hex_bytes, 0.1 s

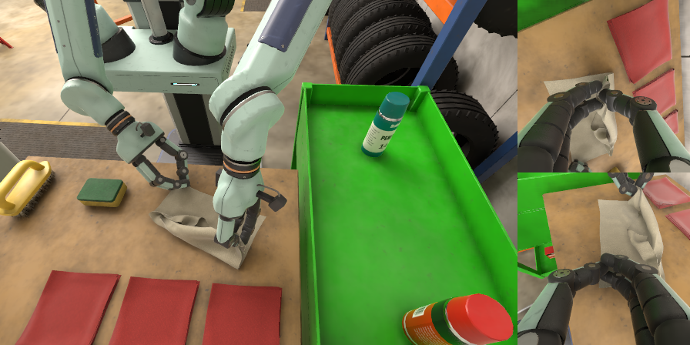R -206 517 364, 62 70 -35, -49 -1 -87, 0, tips 0 -3 173, 15 4 177, -15 3 175. L -58 486 199, -13 95 -28, -43 -31 -85, 0, tips 0 3 176, 15 -11 180, -15 -14 174. Camera 1345, -2 80 60, 100 2 0

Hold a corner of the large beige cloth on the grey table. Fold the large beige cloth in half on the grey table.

800800800800800800FFF800800800800800800800800800800800800800800800FFF800800800800800800800800800
